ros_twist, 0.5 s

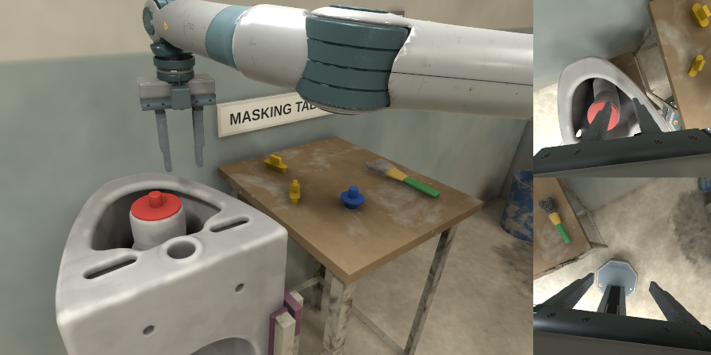R 362 -17 322, 0 0 -100, 0 -100 0, 128. L 278 906 172, 3 1 -100, 34 -94 0, 49. Base. Camera -358 769 476, 88 -4 -47, -3 -100 2

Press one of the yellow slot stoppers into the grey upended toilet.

right_twist: {linear: {x: 0.000, y: 0.000, z: 0.000}, angular: {x: 0.00, y: 0.00, z: 0.00}}
right_gripper: {position: 0.128}
left_twist: {linear: {x: 0.196, y: -0.133, z: -0.006}, angular: {x: 0.00, y: 0.01, z: -0.68}}
left_gripper: {position: 0.053}
cmd_vel: {linear: {x: 0.000, y: 0.000}, angular: {z: 0.000}}
